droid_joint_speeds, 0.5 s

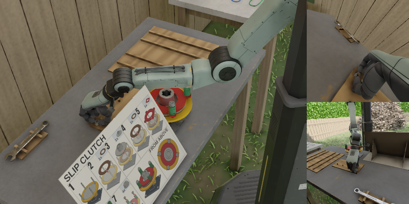R joints -88 31 61 -17 -58 28, 142 705 8, 1 2 -100, 43 90 2, 6, tips 22 36 129, 24 72 130, 8 52 81, -13 49 72. Torso joints 696. Base. Camera -979 540 1149, 72 -3 -69, -11 -99 -6

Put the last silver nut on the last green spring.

[0.03, -0.10, 0.48, 0.10, -0.34, -0.20, 1.00, 0.000, 0.000, 0.000, 0.000, 0.000, 0.000, 0.000, 0.003, -0.005, 0.000, 0.003, -0.004, 0.000, 0.000, 0.000, 0.000]
